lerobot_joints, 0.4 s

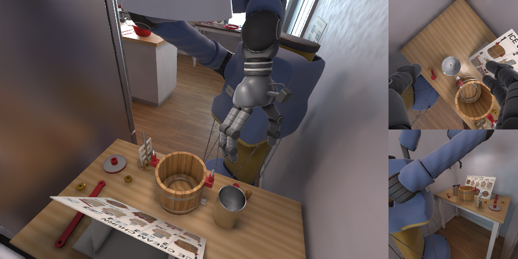R joints 118 -6 -69 97 -84 21 -150, 482 386 413, 5 34 -94, 99 -12 1, 118, tips 0 -71 177, 15 70 178, -15 70 178. Torso joints 536. Base. Camera 810 577 738, -44 -62 -65, -85 52 8
{"j1.pos": 118.3, "j2.pos": -6.2, "j3.pos": -69.4, "j4.pos": 97.3, "j5.pos": -83.9, "j6.pos": 20.7, "j7.pos": -149.7, "grip.pos": 77, "thumb_x.pos": 0.0, "thumb_y.pos": -70.7, "thumb_z.pos": 176.8, "index_x.pos": 15.2, "index_y.pos": 69.7, "index_z.pos": 177.9, "middle_x.pos": -15.2, "middle_y.pos": 69.6, "middle_z.pos": 177.9, "t1.pos": 536.4, "forward.pos": 0.0, "left.pos": 0.0, "turn_left.pos": 0.0}

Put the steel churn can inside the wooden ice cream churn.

{"j1.pos": 118.8, "j2.pos": -6.2, "j3.pos": -69.3, "j4.pos": 96.8, "j5.pos": -84.0, "j6.pos": 21.2, "j7.pos": -150.0, "grip.pos": 78, "thumb_x.pos": 0.0, "thumb_y.pos": -71.4, "thumb_z.pos": 176.1, "index_x.pos": 15.2, "index_y.pos": 69.9, "index_z.pos": 177.9, "middle_x.pos": -15.2, "middle_y.pos": 69.9, "middle_z.pos": 177.9, "t1.pos": 505.7, "forward.pos": 0.0, "left.pos": 0.0, "turn_left.pos": 0.0}
